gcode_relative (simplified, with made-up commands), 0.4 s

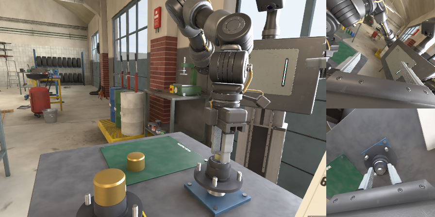R 529 -5 111, 0 0 -100, 68 73 0, 39. L 349 160 357, -29 -95 -7, -89 24 38, 110. Base. Camera 963 131 314, -79 -57 -21, -59 81 3

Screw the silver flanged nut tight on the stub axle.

T1 G91 G1 X0.4 Y0.0 Z-0.4 A-0.1 B0.0 C-23.1 S13.1
